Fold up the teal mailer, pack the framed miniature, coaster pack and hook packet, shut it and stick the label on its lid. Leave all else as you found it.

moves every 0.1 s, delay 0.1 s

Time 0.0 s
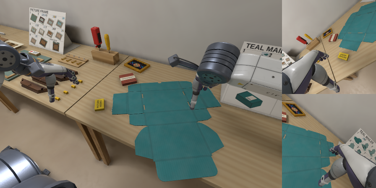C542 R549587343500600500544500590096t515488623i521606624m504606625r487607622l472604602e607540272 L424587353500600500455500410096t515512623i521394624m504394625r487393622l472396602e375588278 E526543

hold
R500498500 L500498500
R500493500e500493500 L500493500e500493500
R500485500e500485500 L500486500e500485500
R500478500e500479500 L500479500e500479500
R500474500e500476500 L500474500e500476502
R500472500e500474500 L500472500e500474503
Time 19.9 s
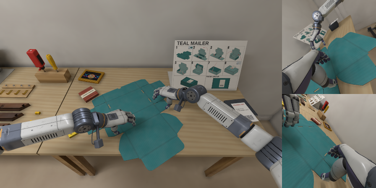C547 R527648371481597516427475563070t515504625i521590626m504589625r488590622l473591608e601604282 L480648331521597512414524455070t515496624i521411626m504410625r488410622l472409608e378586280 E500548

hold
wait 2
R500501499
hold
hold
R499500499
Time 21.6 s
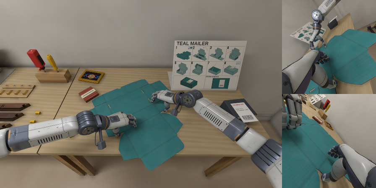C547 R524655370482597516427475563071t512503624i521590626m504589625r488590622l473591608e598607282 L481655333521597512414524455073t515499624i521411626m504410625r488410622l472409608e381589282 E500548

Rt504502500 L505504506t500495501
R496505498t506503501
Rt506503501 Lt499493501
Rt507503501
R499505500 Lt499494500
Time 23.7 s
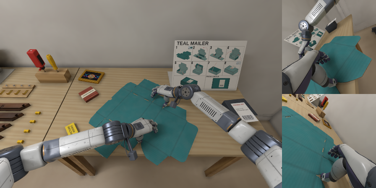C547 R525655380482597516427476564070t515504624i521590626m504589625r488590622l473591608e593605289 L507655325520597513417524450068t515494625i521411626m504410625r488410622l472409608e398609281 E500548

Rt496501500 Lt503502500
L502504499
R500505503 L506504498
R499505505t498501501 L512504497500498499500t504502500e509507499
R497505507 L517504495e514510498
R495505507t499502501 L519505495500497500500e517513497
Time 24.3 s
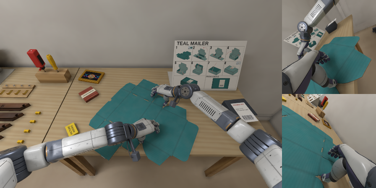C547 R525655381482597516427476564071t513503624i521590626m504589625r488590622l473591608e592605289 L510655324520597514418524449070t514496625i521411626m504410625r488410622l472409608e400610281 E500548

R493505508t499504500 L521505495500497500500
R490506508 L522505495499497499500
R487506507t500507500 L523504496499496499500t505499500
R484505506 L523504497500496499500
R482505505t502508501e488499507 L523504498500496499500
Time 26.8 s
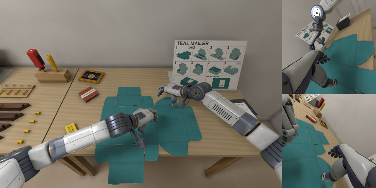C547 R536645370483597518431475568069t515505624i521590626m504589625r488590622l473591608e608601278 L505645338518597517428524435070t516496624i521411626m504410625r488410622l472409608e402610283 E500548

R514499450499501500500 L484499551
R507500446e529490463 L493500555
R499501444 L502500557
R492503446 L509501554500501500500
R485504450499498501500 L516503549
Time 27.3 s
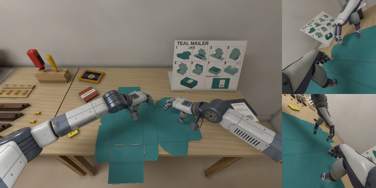C547 R538645343483597517431476568069t515505624i521590626m504589625r488590622l473591608e620598260 L502645365518597516429524434070t516496624i521411626m504410625r488410622l472409608e408602295 E500548

R479504455 L523504544500502500500
R472505461500497500500 L530505538501502500500
R465507464500497500500 L537506534501503500500
R462508468500497500500 L541508530500503500500
R459508469499497500500 L544507529500503500500
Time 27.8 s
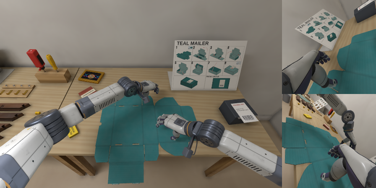C547 R525648325482597517429475566069t515505624i521590626m504589625r488590622l473591608e619603253 L516647382518597516426524437070t515496624i521411626m504410625r488410622l472409608e425598305 E500548

R467506476500497500500 L535506522501502500500
R483502488500498500500 L519504511
R496501496
hold
hold
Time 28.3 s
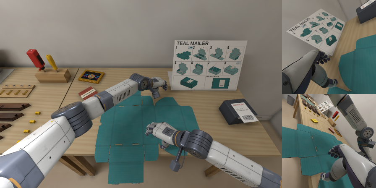C547 R515650317482597516427476563069t515505624i521590626m504589625r488590622l473591608e611612250 L527649390519597516425524439070t515496624i521411626m504410625r488410622l472409608e444594310 E500548

hold
hold
R501500501
L500501500
hold
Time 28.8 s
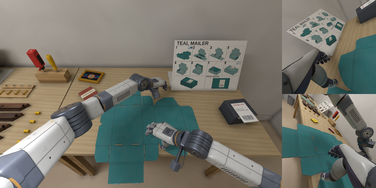C547 R515650317481597516427476563069t515505624i521590626m504589625r488590622l473591608e611611250 L527649390519597516425525439070t515496624i521411626m504410625r488410622l472409608e444594310 E500548

L501500500
hold
hold
R499508500 L501508498
R497515500 L502515497
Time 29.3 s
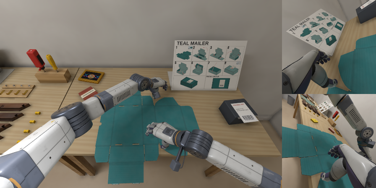C547 R515650317481597516427476563069t515505624i521590626m504589625r488590622l473591608e612611250 L527649390519597516425525439070t515496624i521411626m504410625r488410622l472409608e444594310 E500548

R497516501 L501517495
R498511504 L500511494
R499507509 L499507491
R498504511 L499504489e489503498
R499504510t498502500 L499504492
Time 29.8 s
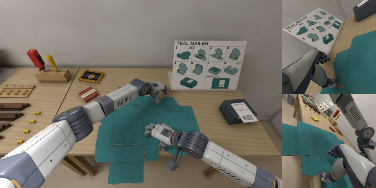C547 R514655319482597515427476564072t517502624i521590626m504589625r488590622l473591608e610613251 L528655387519597516425525439068t514494624i521411626m504410625r488410622l472409608e444597309 E500548

hold
Rt496504501 Lt502504501
R501504501t495505501
Rt495505500 Lt502505500
R504504502 L496504500t503506500
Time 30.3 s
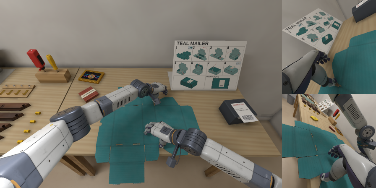C547 R513655321482597515427476564071t517503625i521590626m504589625r488590622l473591608e609613253 L528655385519597516425525439067t513493625i521411626m504410625r488410622l472409608e442597309 E500548

R510504503t496504500 L490504500
R515504504 L484504499t503506500
R517504504t495500500 L480504498t501507499
R519504505 L478504497t499508499
R520503507t494495499 L477504496
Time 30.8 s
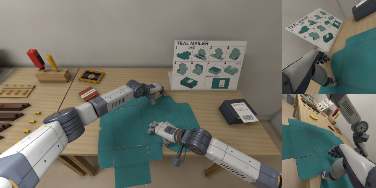C547 R519655321481597515427476564064t517510625i521590626m504589625r488590622l473591608e612611252 L522655384519597516425525439068t517494625i521411626m504410625r488410622l472409608e437598308 E500548

R520503509t494494499 L477504494t498507499
R520503511t495493499 L476505493
R520503512t496493500 L475504491t498506499
R519503514t496493500 L475504490t498506499
R519504517 L474504489
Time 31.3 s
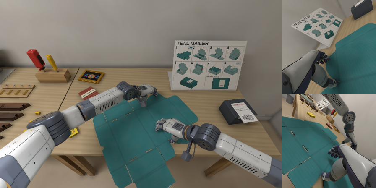C547 R528655326481597515427476564068t514506624i521590626m504589625r488590622l473591608e618604253 L511655381519597516425525439070t516496624i521411626m504410625r488410622l472409608e426600305 E500548

R518504520t496494499 L474504487t498505500
R516504523 L475504486
R513504526 L475504485
R509504528 L474505485
R505504530t496500500 L473505485e473497488
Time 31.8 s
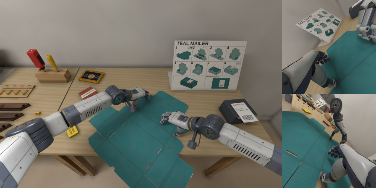C547 R535655336482597515427476564073t515501624i521590626m504589625r488590622l473591608e620599259 L499654374519597516425525439071t515497624i521411626m504410625r488410622l472409608e412601299 E500548

R499504531 L474505488t499504499
R494504531t496503500 L474505491
R490504530t497505500 L476505495
R489504529t498507501 L477504499
R488504528t498507501 L479504502
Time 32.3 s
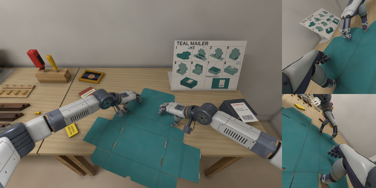C547 R533655351482597515427477564075t513499624i521590626m504589625r488590622l473591608e615600269 L487655370519597516425525439069t515495624i521411626m504410625r488410622l472409608e401599294 E500548

R487504529t499508501 L480504505
R488504528t499508500 L482504508
R489504528t499508500 L484504511
R490504528t500508500 L487504512
R491504528 L489504513t497502500
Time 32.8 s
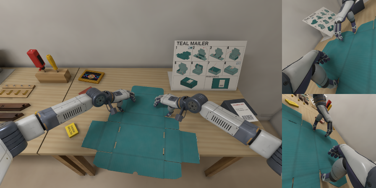C547 R527655364482597515427477564070t513504624i521590626m504589625r488590622l473591608e606602279 L479655373519597516425524438072t516498624i521411626m504410625r488410622l472409608e397596293 E500548

R493504527 L491504514t497501501
R495503526t500504501 L493504516t496499501
R496503525t500503501 L495505517t496497500
R497503525 L496505518
R499504524t500501500 L498505518t495495500
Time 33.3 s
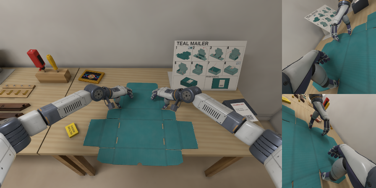C547 R525655378482597515427476564067t515507625i521590626m504589625r488590622l473591608e596602290 L476655380518597515425524438074t516500624i521411626m504410625r488410622l472409608e400595297 E500548

R500504522 L499504518t495495500
R501504521t500500499 L501504517t496495500
R501504519t499499500 L501504517t497495500
R502504515 L502504514t498495500
Rt498499500
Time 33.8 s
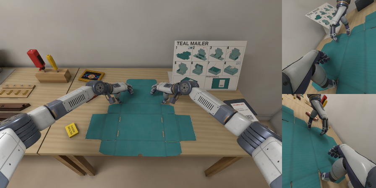C547 R525655387482597515427476564068t516506624i521590626m504589625r488590622l473591608e590601294 L476655387518597515425524438071t513497624i521411626m504410625r488410622l472409608e405595300 E500548

R501504503 Lt499495501
Rt497499500
Lt500496501
R501503501 L499504502
R504501500t496499500 L495501503t501496500
R507496499 L490497503
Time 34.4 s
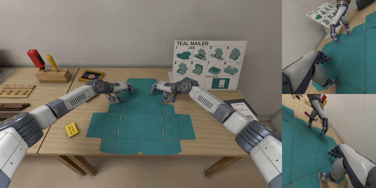C547 R526655387482597515427476564069t515506624i521590626m504589625r488590622l473591608e590601295 L476655388518597515425524438068t514494625i521411626m504410625r488410622l472409608e406595300 E500548

R508486496t497498500 L489486499500501500500
R507476489500498500500t500499500 L492475493t500501500e481486498
R508475475499495498500t502500500e528488490 L496473481499504502500t501503500e477483496
R509480460498492496500e533487485 L499479469498507504500e476485493
R509487449497490494500 L501485461497510506500t501503500e477487490
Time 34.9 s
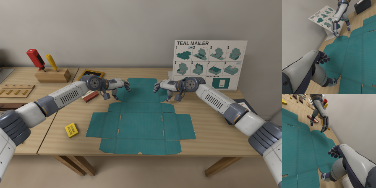C547 R530645378484598514422479559070t514504624i521590626m504589625r488590622l473591608e601596290 L472645381516598513421521442068t515494625i521411626m504410625r488410622l472409608e397589298 E500548

R509491443496488494500 L501488458497511506500e479488490
R510491441496487494500 L502488455496512506500
R510491441496488494500 L502489455496512506500
R510491441496488494500 L502488456496512506500
R509492441495487494500 L502489456496512506500
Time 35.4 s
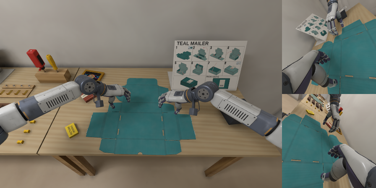C547 R534641352491599507411489545070t515504624i521590626m504589625r488590622l473591608e614592280 L472640361508599507411510457070t515496625i521411626m504410625r488410622l472409608e388585294 E500548

R509492440495487494500 L502489455496512506500
R509493444496488494500 L502490458496511506500
R506496464497492496500 L501493473497507504500
R503498485
hold
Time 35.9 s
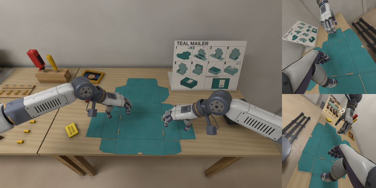C547 R538638327500600500404500529070t515504624i521590626m504589625r488590622l473591608e624585270 L472635343500600501404500472070t515496625i521411626m504410625r488410622l472409608e383581291 E500548

hold
hold
hold
hold
R499500501 L500499500
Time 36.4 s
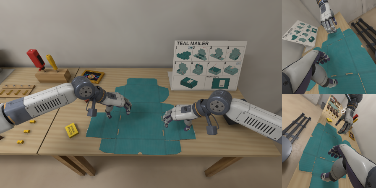C547 R538638327500600500404500529070t515504624i521590626m504589625r488590622l473591608e624585270 L472635343500600500404500472070t515496625i521411626m504410625r488410622l472409608e383581291 E500548

hold
hold
hold
hold
Rt500496500i498505500m500487496r500493499l500499500
Rt500490500i496511500m501465481r500475491l502481502
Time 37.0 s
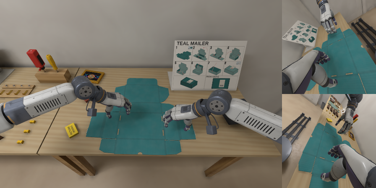C547 R538638327500600500404500529070t515504624i521590626m504589625r488590622l473591608e624585270 L472635343500600500404500472070t515496625i521411626m504410625r488410622l472409608e383581291 E500548

Rt500486499i495512499m501460462r501456470l505459491
Rt500488499i496509498m501472460r502462454l507450464
Ri498505498r502479457l503471452
Rr500495477l500494466
Rt501499500m501499494r501499495l499503485
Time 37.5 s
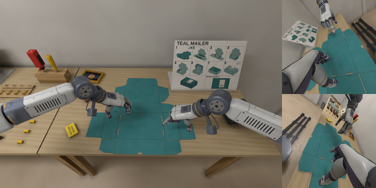C547 R538638327500600500404500529070t514489623i515604624m505544581r489541575l479537575e624585270 L472635343500600500404500472070t515496625i521411626m504410625r488410622l472409608e383581290 E500548

Rm501500495r500500498
Rr501500498
Rl501499499 Lt500501500i500498500m500502500
Lt499505500i498493500m500517494r500511498l500503501
Lt500511500i496488500m501535479r501533487l503525502
